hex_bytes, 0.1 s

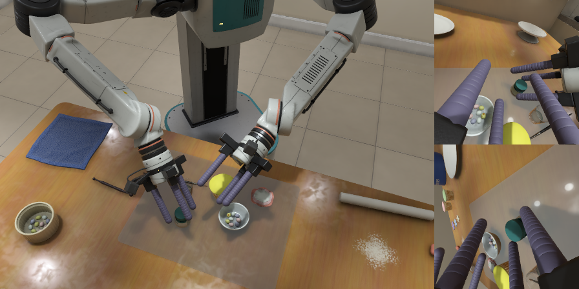R -78 764 438, 41 69 -59, -91 36 -20, 62. L 3 704 453, -63 34 -70, -76 -47 45, 73. Camera 815, 0 76 65, 100 -1 0

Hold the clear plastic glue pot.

7FD7FE7FC800800800AB68008008008008008005FD
